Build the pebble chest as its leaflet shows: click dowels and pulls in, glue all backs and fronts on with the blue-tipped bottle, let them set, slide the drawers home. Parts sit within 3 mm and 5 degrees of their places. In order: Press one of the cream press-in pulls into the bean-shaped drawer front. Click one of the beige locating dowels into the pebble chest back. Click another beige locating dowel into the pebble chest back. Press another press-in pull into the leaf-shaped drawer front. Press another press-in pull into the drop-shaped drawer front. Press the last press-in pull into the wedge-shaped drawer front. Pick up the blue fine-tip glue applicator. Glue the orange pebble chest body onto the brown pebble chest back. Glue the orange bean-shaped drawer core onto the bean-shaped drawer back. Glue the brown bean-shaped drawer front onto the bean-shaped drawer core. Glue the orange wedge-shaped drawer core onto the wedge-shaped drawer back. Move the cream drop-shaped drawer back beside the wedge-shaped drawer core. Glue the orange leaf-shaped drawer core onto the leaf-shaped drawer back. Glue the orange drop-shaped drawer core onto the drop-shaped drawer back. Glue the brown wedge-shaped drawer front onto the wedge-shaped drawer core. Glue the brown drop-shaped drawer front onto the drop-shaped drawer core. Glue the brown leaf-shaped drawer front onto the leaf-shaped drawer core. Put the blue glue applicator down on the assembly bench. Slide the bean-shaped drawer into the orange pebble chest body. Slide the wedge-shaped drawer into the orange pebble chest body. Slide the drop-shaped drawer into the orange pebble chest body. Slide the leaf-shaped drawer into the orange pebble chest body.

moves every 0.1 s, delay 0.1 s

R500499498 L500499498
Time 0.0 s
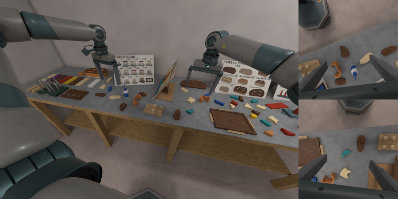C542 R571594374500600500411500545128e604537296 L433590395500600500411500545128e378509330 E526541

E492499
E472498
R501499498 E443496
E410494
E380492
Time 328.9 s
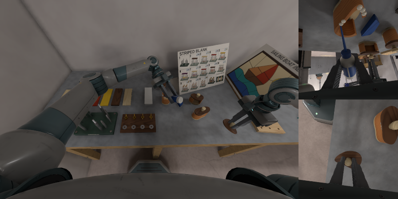C552 R608631305500600500496500600020e661555239 L536622338552550431580500561037e429586338 E500552

L501498484
L505496486
L509494487
L515495489
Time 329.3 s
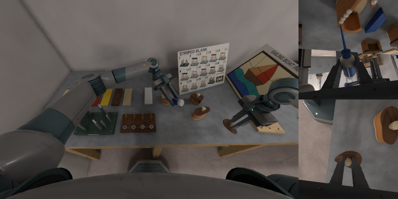C552 R608631305500600500496500600020e661555239 L537622334552550431580500561037e428587338 E500552

L518498492
L518501495
L517503499
L514502503
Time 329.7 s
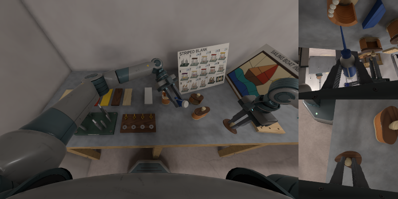C552 R608631305500600500496500600020e661555239 L542621332552550431580500560037e431587338 E500552

L512501506
L510499508
L507499508
L504499506
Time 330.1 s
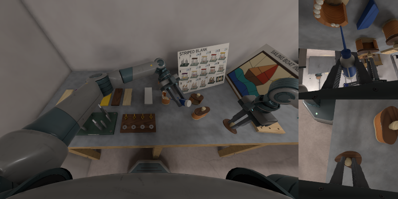C552 R608631305500600500496500600020e661555239 L547622335552550431580500560037e437586338 E500552

hold
hold
hold
hold
R491492504500508500500 L499488499
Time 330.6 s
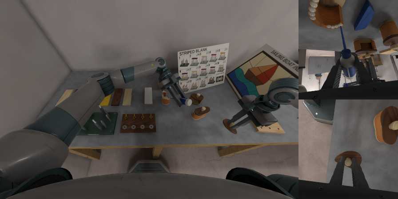C552 R608631305500600500496500600020e661555239 L547622336552550431580500560037e438586338 E500552

R482483510500516500500 L497476497501500501500
R468471518500529500500 L486463490507500505500
R457463525500539500500e490476558 L471459480514500511500
R449461529500547500500e484469570 L454463469522500517500
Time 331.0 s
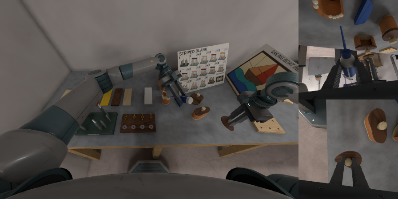C552 R602626309500600500516500599020e660553245 L545615334551554433579500561037e436582339 E500552

R445464531500550500500e479464573 L442470461528500522500
R445470531500552500500 L434476456531500525500
R445477532500553500500 L432478455533501526500
R445483532500553500500 L431478456533501527500
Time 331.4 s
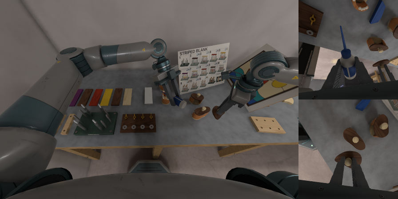C553 R584614320500600500570500572020e654540273 L526604321533584458579499561037e419552342 E500552

R444488532501553500500 L433478459532501526500
R444492533501553500500e459478563 L440479464528500523500
R443495532501553500500e456480560 L448482470524500520500
R444497533501553500500e455483556 L461486477517500515500
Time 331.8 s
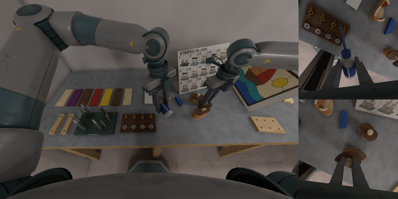C552 R569611330501600499596500529020e645535289 L509599311513598486579499561037e417529339 E500552

R444499533501553500500e452485553 L472489484512500511500
R444501533501553500500e450488550 L483493490507500507500
R444503533501553500500e448490547
R444505533501553500500e447493544
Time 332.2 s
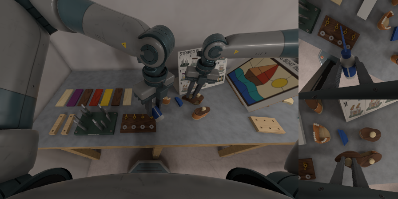C552 R552611341501600499596499471020e630529307 L500596306501600499579500561037e421515335 E500552

R444508533501553501500e446496541 Le500504501
R444511532501552501500
R445514531501551500500
R451515528501546500500
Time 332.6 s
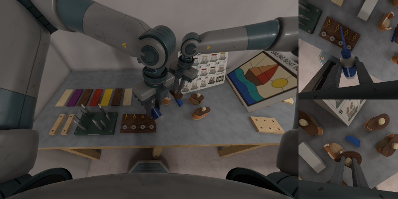C553 R535614352500600499565499424020e613527320 L500596306500600500579500561037e422515335 E500552

R457514524501540500500
R468511518501530500500
R478508512501521500500
R487504506501512500500
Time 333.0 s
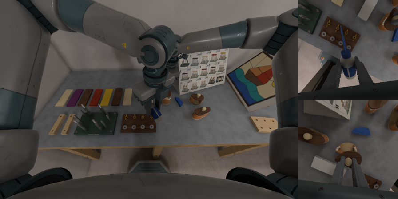C553 R522619359501600499527499404020e599529329 L500596306500600500579500561037e422515335 E500552

hold
L500499499
hold
hold
hold
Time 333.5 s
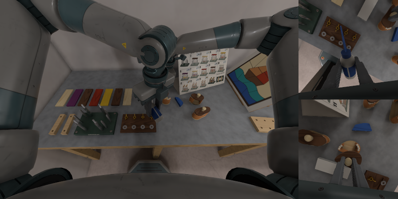C553 R519620361500600500520500402020e595529330 L500596306500600500579500561037e422515335 E500552

hold
R500499499
R501499499
hold
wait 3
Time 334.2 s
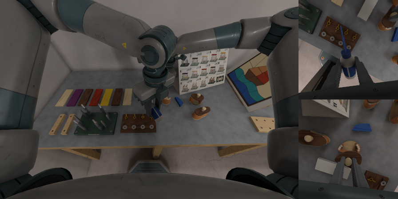C553 R520620361500600500520500402020e595529330 L500596306500600500579500561037e422515335 E500552

R507505500500501500500
R515512502
R518519503
R516522503500501501500
R510521501
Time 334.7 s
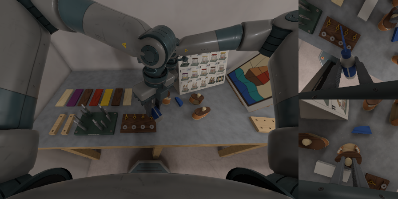C553 R524624362500600500519500402020e599533329 L500596306500600500579500561037e422515335 E500552

R505518500e502509501
R501513499e498506502
R499509498
R499505499
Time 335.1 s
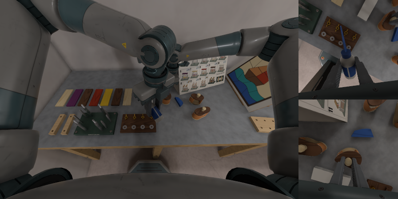C553 R526629362500600500519500402020e600535329 L500596306500600500579500561037e422515335 E500552

hold
R500501499
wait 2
R500499499
hold
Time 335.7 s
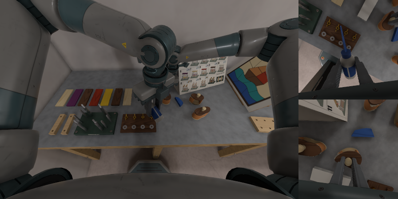C552 R526630362500600500519500402020e600535330 L500596306500600500579500561037e422515335 E500552

hold
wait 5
R499499499500500500512
hold
hold
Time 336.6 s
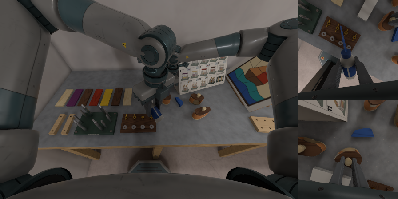C553 R526630362500600500519500402032e600535330 L500596306500600500579500561037e422515335 E500552

hold
R499496499
R500486499
R499475503500501500500
R498468520500507500500
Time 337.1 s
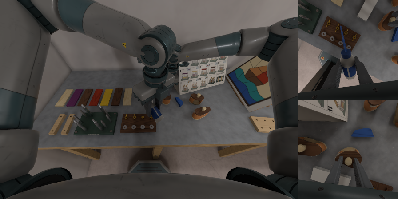C553 R526628362499600500519500402032e600535329 L500596306500600500579500561037e422515335 E500552

R496467541500513500500
R495474561500520500500
R494483572500523500500
R494489571500523499500
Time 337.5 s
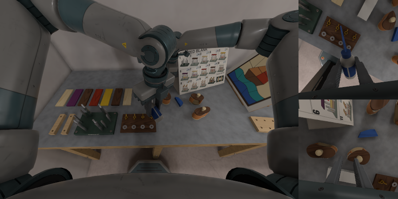C552 R525619378499600499501499400032e594532332 L500596306500600500579500561037e422515335 E500552

R495493562501520499504
R496494546501515499500
R497496531502511500500
R498498517
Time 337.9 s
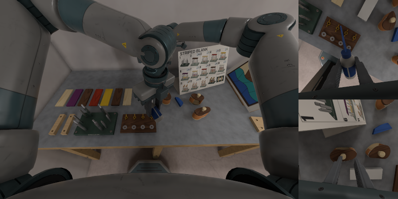C553 R524617394500600499484499401036e585534335 L500596306500600500579500561037e422515335 E500552

hold
hold
R500499500
hold
hold
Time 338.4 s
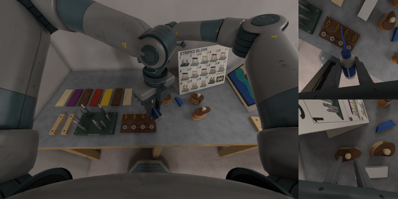C553 R524617398499600500480500402036e582534336 L500596306500600500579500561037e422515335 E500552

hold
R500510499
R500523499500500499500
R500534499
R499538499
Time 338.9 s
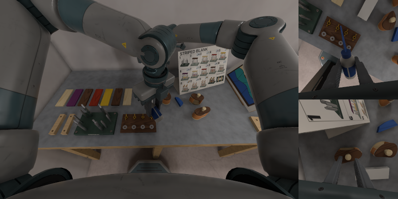C553 R524622398500600500480500402036e581537337 L500596306500600500579500561037e422515335 E500552

R500534499
R500526499
R500516499
hold
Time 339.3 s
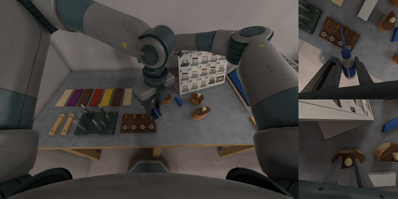C553 R524631398500600500480500402036e580542337 L500596306500600500579500561037e422515335 E500552

hold
hold
R500500498500500500464
hold
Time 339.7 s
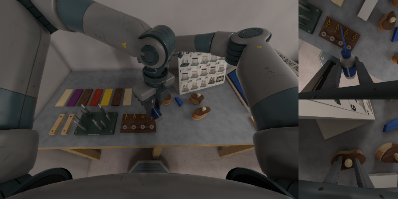C553 R524632398500600500480500402034e580543338 L500596306500600500579500561037e422515335 E500552

hold
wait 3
R500489499 L491499506
R500477498e497486499 L480499515
R500458496500499500500 L466499528
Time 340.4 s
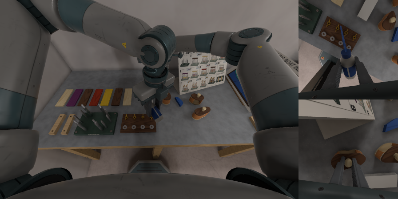C553 R524632398500600500480500402020e580543338 L499596306500600500579500561037e421515335 E500552

R501443491500497500500 L455499537
R503432483500494500500 L452499539
R507428475500491500500 L455499536
R512432463499488500500 L466499528
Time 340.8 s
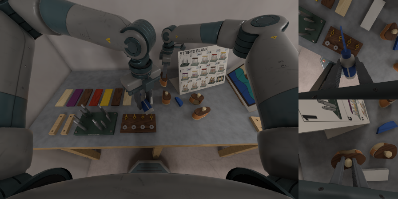C553 R524617396500600500482500402020e583533335 L488596316500600500580500561037e405519332 E500552

R517440453499484500500 L476499520
R520459442499480500500 L487499511
R522476436499477500500
R521490438499478500500
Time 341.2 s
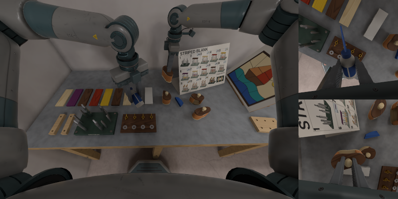C553 R528598383500600501498501400020e594521328 L479596325500600500579500561037e395522330 E500552

R518496446499481500500
R513499459499486500500
R508500471499490500500
R504500483499494500500
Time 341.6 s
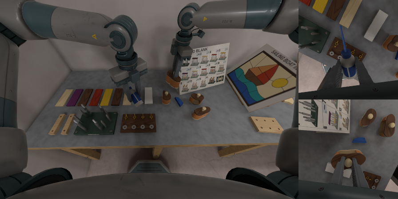C553 R534596366500600501519501402020e606519322 L478596325500600500579500561037e394522330 E500552

hold
hold
hold
R500499498
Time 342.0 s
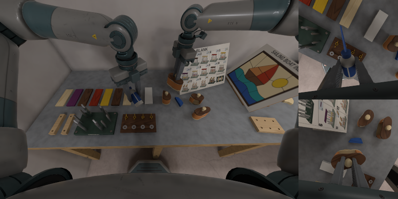C553 R535596362500600500525500403020e609519320 L478596325500600500579500561037e394522330 E500552

hold
hold
hold
L501499499
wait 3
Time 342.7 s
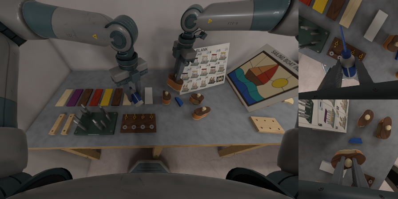C553 R535596362500600500525500403020e609519320 L478596325500600500579500561037e394522330 E500552

hold
B500498500
B500493500
B500484500
B499475500
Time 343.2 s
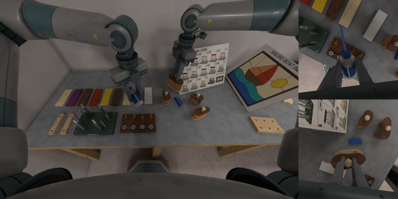C553 R535596362500600500525500403020e610519320 L479596325500600500579500561037e396522330 E500552

B499466501
B499459501
B499452500
B498446500
